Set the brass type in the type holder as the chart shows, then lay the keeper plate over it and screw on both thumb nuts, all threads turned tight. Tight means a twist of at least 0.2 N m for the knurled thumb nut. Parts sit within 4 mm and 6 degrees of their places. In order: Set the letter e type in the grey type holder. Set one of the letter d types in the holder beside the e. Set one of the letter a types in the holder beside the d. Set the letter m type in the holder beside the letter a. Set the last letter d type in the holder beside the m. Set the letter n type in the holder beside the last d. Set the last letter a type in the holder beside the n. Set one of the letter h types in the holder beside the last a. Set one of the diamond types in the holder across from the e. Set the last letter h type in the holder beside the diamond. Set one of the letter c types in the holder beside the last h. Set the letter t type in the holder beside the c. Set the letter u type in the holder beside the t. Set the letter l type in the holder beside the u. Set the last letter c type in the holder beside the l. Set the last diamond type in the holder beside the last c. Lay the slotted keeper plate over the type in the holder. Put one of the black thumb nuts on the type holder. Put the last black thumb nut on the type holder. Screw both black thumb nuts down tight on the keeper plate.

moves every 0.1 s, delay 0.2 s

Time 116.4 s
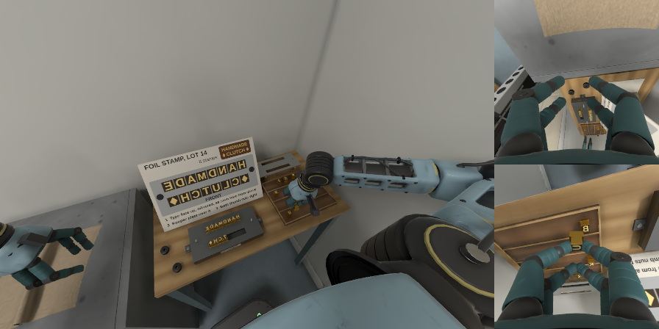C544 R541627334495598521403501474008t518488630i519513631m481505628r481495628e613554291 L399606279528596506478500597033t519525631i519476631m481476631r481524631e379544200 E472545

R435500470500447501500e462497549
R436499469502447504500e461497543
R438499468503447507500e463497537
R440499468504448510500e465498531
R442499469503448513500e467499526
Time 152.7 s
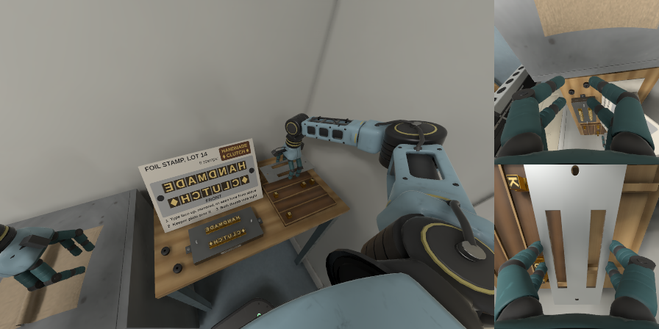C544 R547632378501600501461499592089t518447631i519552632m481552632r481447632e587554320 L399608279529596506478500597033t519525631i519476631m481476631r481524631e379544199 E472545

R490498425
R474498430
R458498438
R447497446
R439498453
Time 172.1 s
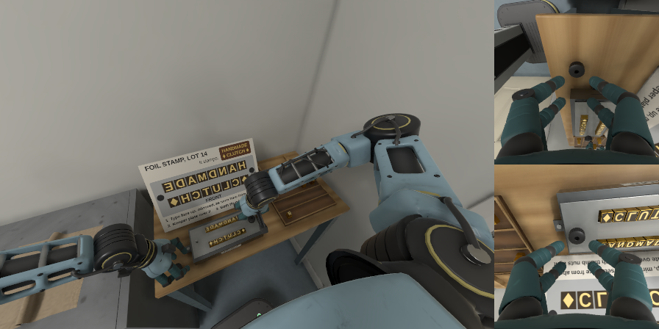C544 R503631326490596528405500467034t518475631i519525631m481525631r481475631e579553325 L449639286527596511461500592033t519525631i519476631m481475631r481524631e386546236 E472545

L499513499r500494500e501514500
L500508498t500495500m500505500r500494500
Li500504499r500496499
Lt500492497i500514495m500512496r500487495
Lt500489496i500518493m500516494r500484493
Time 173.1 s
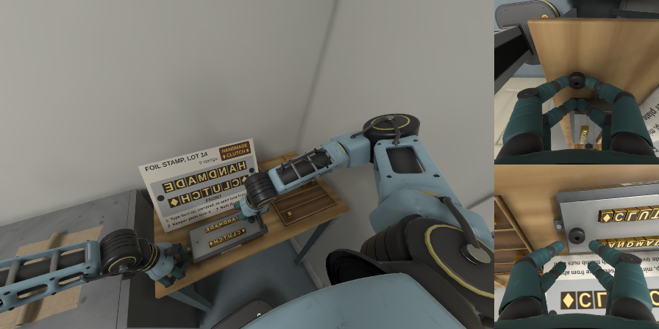C544 R503631326490596528405500467034t518475631i519525631m481525631r481475631e579553325 L449644286527596511461500592020t519518630i519482631m481493627r481507626e385552236 E472545

L511458519500473500500i500511497m500498501r500502501e505481507
L517471528500461500500t500494499i500510497e513487522
L521485535500451500500e518494533
L522494537500447499500t500495499i500509497m500498501r500502501e523501538
L520501535500449499500t500496499i500507498m500497501r500503501e525506538
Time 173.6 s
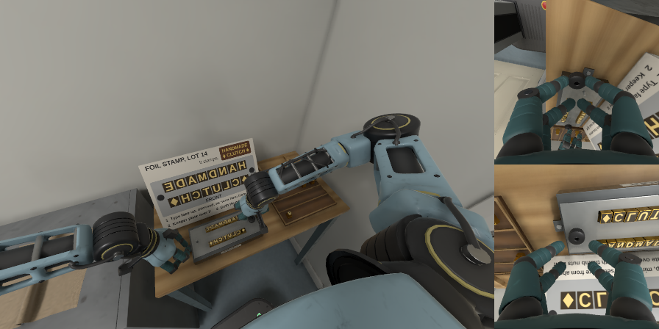C544 R503631326490596528405500468034t518475631i519525631m481525631r481475631e579553325 L452629293522596519435500576020t519519631i519482631m481491628r481509628e386545237 E472545

L518506530501454499500t500497499i500506498m500495501r500505501e526511535
L513510521501467500500i500504498m500495501r500505501e520510526
L508512512501479500500t500498499i500504499m500496501r500504501
L503510505t500496499i500507498m500501500r500499500
Lt500493498i500512496m500506498r500494498
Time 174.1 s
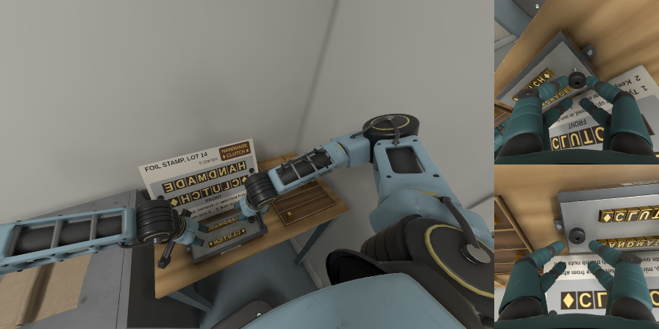C544 R503631325490596528405500468034t518475631i519525631m481525631r481475631e579553325 L459631305507596527403500525021t519519631i519481631m481486630r481513629e395547251 E472545

L500502499t500491497i500514495m500508497r500492497
L500500499501500500500r500494498
Lt500493498i500511497m500502500r500498500
Lt500494498i500510497m500498501r500502501
R500499499 Lt500495498i500509497m500497501r500503501
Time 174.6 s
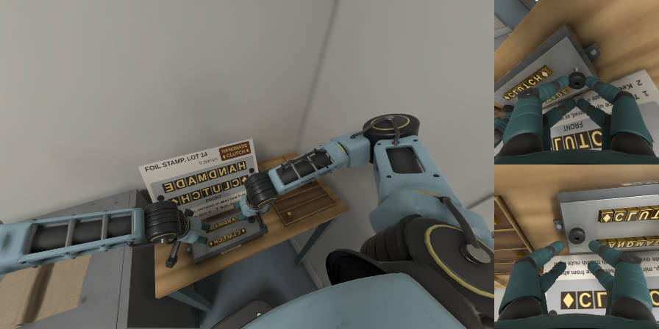C544 R503631325490596528405500467034t518475631i519525631m481525631r481475631e579553325 L459633306506596528402500519020t519518631i519482631m481492627r481507627e397549253 E472545

Lt500496499i500507497m500496501r500504501
R500502499m500499500 L500501497t500497499i500506498m500495501r500504501
R500507498 L500502495t500496499i500508498m500498501r500502501
R499511497 L499504494t500494499i500511497m500502500r500498500
R499512497 L499505496t500492497i500513495m500506498r500495498
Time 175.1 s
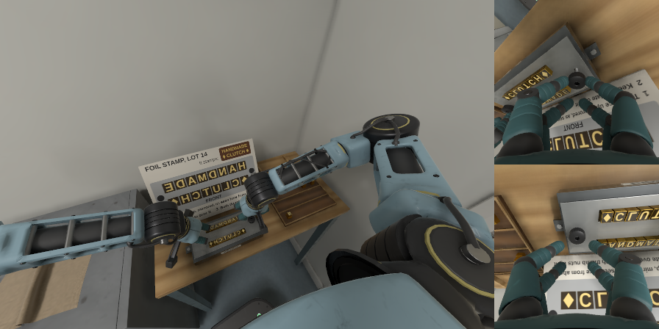C544 R503632326490596528405500467034t518475631i519525631m481525631r481475631e579553325 L459633306506596529402500519021t519519631i519482631m481487629r481511629e397549253 E472545

R500510498t500505500i500495500m500494500r500505500 L500505497m500505498
R500507499 L500506499t500493498i500510496m500501499r500499499
Rt500505500i500494500m500494500r500505500 L500505499t500494499i500509497m500498501r500502501
Rt500503499i500496499m500496499r500504499 L500505499t500495499
Rt500509497i500487496m500487496r500513496
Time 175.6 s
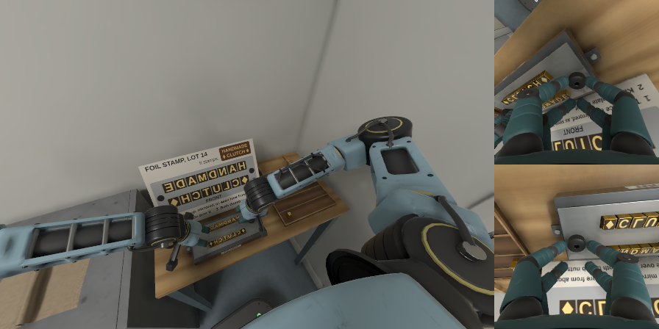C544 R503636325490596528405500468026t518479631i519521631m481520631r481479631e578555325 L459635305506596529402500519020t519519631i519482631m481491628r481508627e397551253 E472545

R500501499t500513495i500479492m500480492r500520492 Li500508498m500498501r500502501
Rt500513495m500483492 Lt500496499i500507498m500497501r500502501
Rt500512496i500481493m500491496r500509496 Lr500503501
Rt500509497i500485494m500498499r500502499 Li500506499m500497501
Rt500508498i500487495m500500501r500500501 Lt500497499
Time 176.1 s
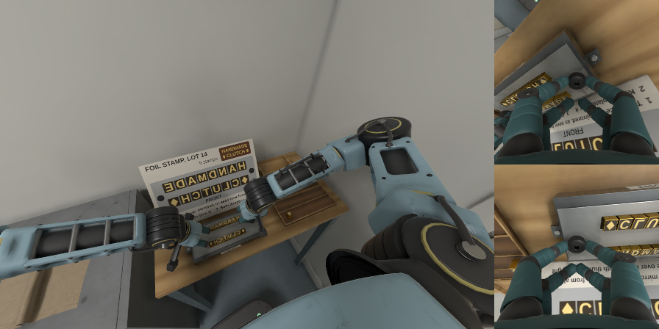C544 R503636325490596528405500467020t518482630i519518631m481505627r481493627e577555326 L459636305506596529402500519020t519519631i519482631m481488629r481511629e397551253 E472545

Rt500507499i500489497m500502501r500499501
Rt500506499i500490497m500502501r500498501
R500500499500502500500t500505499i500493498m500504501r500497501 L500501499500502500500t500496499i500508498m500501500r500499500
R502500499500516500500t500503499i500494498m500505502r500495502 L501501498500516500500t500495499i500508497m500502499
R504500499500533500500i500495499m500505502r500494502 L503501497500533500500
R506500499500552499500t500502499i500496499m500504501 L504501496500552500500e496491495
R507500498500564499500m500503501 L505500495500564500500i500507498
R507500497500572500500t501503499i500494498m500501500r500499500e473512507 L505500494500572500500i500506498
